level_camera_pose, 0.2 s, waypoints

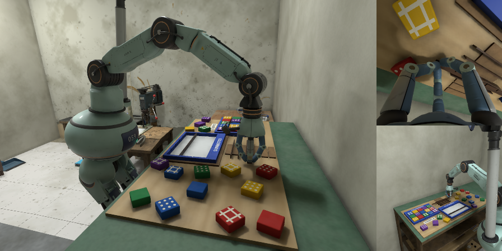R 196 330 664, 0 100 0, 28 0 96, 4, tips 0 -6 142, 12 2 145, -12 2 145. Base. Camera 366, -1 29 96, 100 5 0
R549582416500600500528500596004t500500500i500500500m500500500 B500500500

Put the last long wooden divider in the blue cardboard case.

R549581416500600500528500596000t500501499i488497494m512498494
